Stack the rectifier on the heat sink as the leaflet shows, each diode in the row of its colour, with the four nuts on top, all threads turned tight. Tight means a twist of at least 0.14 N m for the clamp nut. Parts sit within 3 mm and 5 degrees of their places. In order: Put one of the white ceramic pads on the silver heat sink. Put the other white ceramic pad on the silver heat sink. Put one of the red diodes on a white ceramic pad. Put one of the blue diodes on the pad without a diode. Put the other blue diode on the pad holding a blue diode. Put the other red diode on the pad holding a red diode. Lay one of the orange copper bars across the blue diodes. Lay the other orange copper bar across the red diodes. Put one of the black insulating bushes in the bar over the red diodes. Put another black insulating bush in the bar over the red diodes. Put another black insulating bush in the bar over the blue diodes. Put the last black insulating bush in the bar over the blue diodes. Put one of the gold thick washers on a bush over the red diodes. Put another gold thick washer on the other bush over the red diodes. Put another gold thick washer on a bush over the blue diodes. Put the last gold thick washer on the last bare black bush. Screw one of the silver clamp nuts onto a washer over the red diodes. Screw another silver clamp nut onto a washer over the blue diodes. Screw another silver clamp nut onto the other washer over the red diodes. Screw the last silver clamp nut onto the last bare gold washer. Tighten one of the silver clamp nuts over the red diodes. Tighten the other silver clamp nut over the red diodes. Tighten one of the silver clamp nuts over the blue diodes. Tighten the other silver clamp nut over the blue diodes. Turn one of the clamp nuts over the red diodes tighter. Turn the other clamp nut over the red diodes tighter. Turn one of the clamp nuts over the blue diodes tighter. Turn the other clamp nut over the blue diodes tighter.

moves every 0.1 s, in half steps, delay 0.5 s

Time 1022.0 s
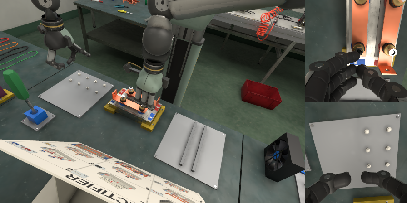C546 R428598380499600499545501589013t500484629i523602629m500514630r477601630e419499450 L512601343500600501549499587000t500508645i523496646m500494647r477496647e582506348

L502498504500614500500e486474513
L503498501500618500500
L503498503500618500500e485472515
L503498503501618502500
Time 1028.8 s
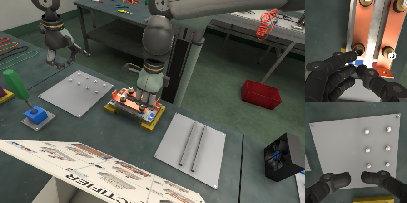C546 R428598380499600499545501589013t500484629i523602629m500514630r477601630e419499450 L512601344500600502539499592000t500509645i523493647m500493647r477493647e582507347

L501498502500614500500
L501498502500616500500
L503498503500616500500e486470513
L503498503500618500500
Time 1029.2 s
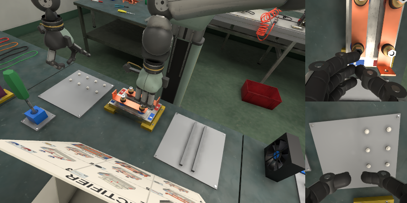C546 R428598380499600499545501589013t500484629i523602629m500514630r477601630e419499450 L512601344500600502553499585000t500507644i523496646m500493647r477496646e582507348

L503498503500616500500
L503498503500616500500e485472515
L503498501500618500500
L503498501500616500500
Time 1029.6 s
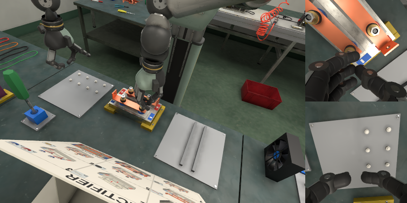C546 R428598380499600499545501589013t500484629i523602629m500514630r477601630e419499450 L511601344501600501599499516000t500507645i523496646m500492647r477496646e580501350

L503498503500618500500e484472518
L503498501499618503500
L503498501500614500500t500498499e485472520
L503498501500616500500
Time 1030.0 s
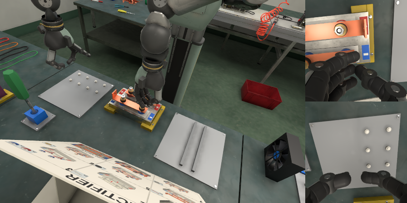C546 R428598380499600499545501589013t500484629i523602629m500514630r477601630e419499449 L512601344502600500574499433000t500507645i523496646m500492647r477496646e577494353

L503498501498614501500m500503499e491488510
L504498500498612501500
L504498500500608500500e498500501
L503498501500610500500
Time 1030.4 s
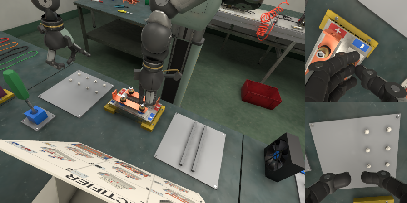C546 R428598380499600499545501589013t500484629i523602629m500514630r477601630e419499449 L512601344501600499494499400000t500507645i523496646m500492647r477496646e575487356

L503500501500614500500e498500501
L503498501498612501500
L503498501500610500500e498502501
L502498499500612500500e500508496
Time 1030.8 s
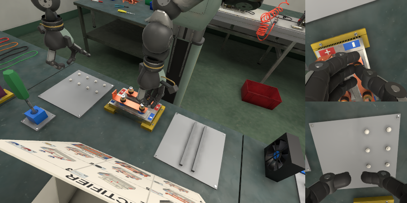C546 R428598380499600499545501589013t500484629i523602629m500514630r477601630e419499449 L512601344500600498421499439000t500507645i523496646m500492647r477496646e573483360

L502500499500610500500e499504498
L503500501498612501500e497504499
L503498501498612501500e500508496
L503498501500610500500
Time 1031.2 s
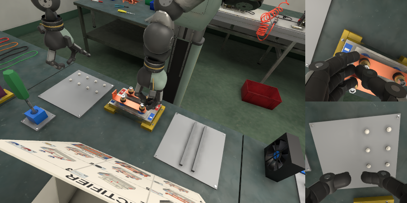C546 R428598380499600499545501589013t500484629i523602629m500514630r477601630e419499449 L512601344499600499402499520000t500507645i523496646m500492647r477496646e572481361

L503498501500612500500t500499499i500499500m500502499r500499500
L501498502500618500500t500504499i500494500m500498499r500494500
L501496502500588500500t500509500i500490501m500493500r500490501e473482524
L503498501500538500500t500509501i500490501m500493500r500490501
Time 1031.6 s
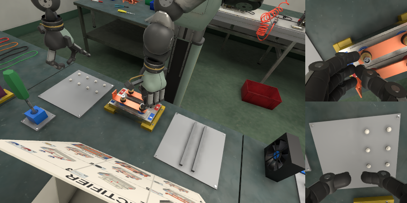C546 R428598380499600499545501589013t500484629i523602629m500514630r477601630e419499449 L512601344499600500450499587000t500507645i523496646m500492647r477496646e573482360

L503498501t500507501
Li500497500
hold
L503496501500468500500
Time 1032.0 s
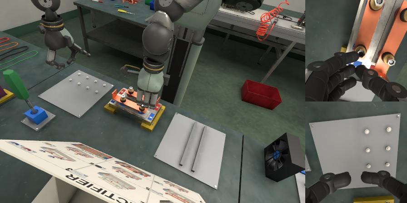C546 R428598380499600499545501589013t500484629i523602629m500514630r477601630e419499449 L512601344500600502531498595000t500509644i523493646m500491647r477493646e569479364

L503492501500420500500e532528467
L504488500501390502500e551552446
L506486499500382500500e547558447
L506490499500384500500
